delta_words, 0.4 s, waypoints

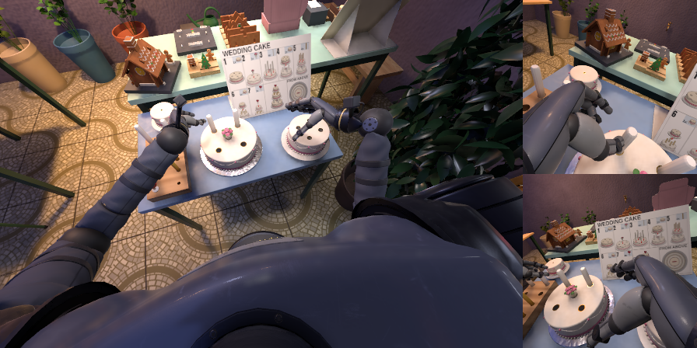R 98 422 389, -79 62 -1, -11 -12 99, 96, tips 15 -12 123, 21 106 124, 4 106 125, -13 107 122, -28 104 102. L -239 492 468, 41 64 64, 84 0 -54, 25, tips 15 -19 124, 15 -74 125, 6 -44 74, -9 -40 66, -22 -39 60. Base. Head -16 64. Camera 694, 0 90 43, 100 0 0

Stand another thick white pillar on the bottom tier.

R right 0 L left 156 up 3 near 27 ccw 4 open 1t500500500i499500500m500500500r500501500l500500500 B500500500
